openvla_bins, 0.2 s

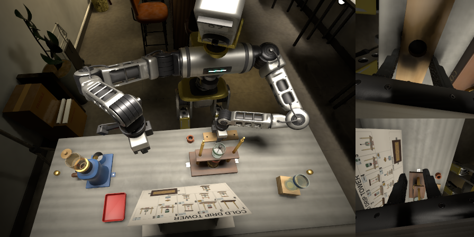R -117 90 594, 2 52 85, -35 -80 49, 32. L 228 101 1022, 1 51 86, 8 85 -51, 57. Base. Camera 1705, -2 -52 -86

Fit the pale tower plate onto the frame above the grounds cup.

128 128 128 128 128 128 73 128 124 122 128 128 128 110 128 128 128
